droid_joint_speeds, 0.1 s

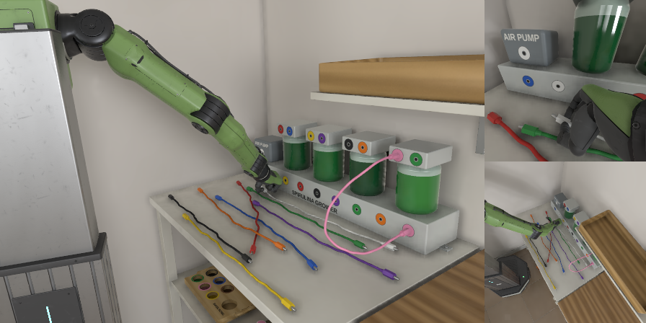R joints -22 50 51 1 116, 290 -653 7, 51 13 -85, 28 -96 2, 2, tips 18 34 106, 18 57 109, 7 44 63, -10 43 56. Torso joints 893. Base. Camera -954 -291 508, 94 -21 -28, -24 -97 -6

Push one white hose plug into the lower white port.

[-0.28, 0.20, 0.35, -0.18, 0.29, 1.00, 0.004, 0.056, -0.048, 0.012, -0.058, -0.064, 0.000, 0.000, 0.000, 0.000, 0.010, 0.001, 0.001, 0.000, 0.000, 0.00]
